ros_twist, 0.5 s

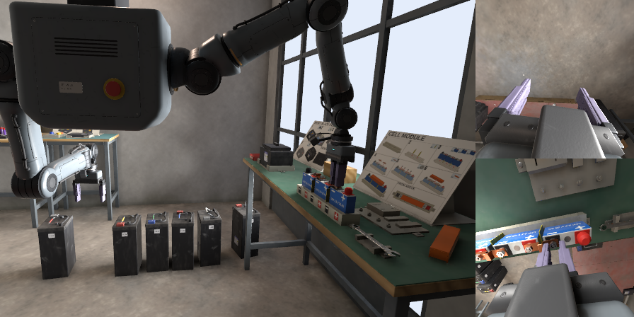R 118 -687 936, 0 0 -100, -99 -14 0, 19. L 453 259 751, 0 0 -100, 0 -100 0, 94. Base. Camera -770 -295 1175, 98 -7 -19, -6 -100 3

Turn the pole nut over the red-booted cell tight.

right_twist: {linear: {x: -0.010, y: -0.007, z: 0.009}, angular: {x: 0.00, y: 0.00, z: 1.76}}
right_gripper: {position: 0.016}
left_twist: {linear: {x: 0.000, y: 0.000, z: 0.000}, angular: {x: 0.00, y: 0.00, z: 0.00}}
left_gripper: {position: 0.094}
cmd_vel: {linear: {x: 0.000, y: 0.000}, angular: {z: 0.000}}
